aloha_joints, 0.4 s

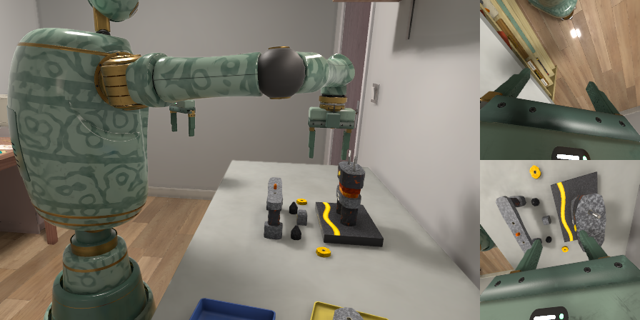R joints 106 55 -98 83 -120 109 -57, 534 -374 206, 0 1 -100, 77 -64 0, 74. L joints 103 56 -96 128 125 -105 114, 382 220 183, 0 0 -100, -15 99 0, 110. Torso joints 328. Base. Camera -141 -972 422, 53 80 -26, 84 -55 2
[1.800, 0.978, -1.674, 2.236, 2.181, -1.837, 1.983, 1.00, 1.848, 0.967, -1.712, 1.455, -2.088, 1.896, -1.002, 0.67, 0.328, 0.000, 0.000, 0.000]

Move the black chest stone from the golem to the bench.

[1.801, 0.978, -1.673, 2.236, 2.182, -1.838, 1.983, 1.00, 1.901, 0.824, -1.759, 1.065, -2.073, 1.953, -1.283, 0.67, 0.328, 0.000, 0.000, 0.000]
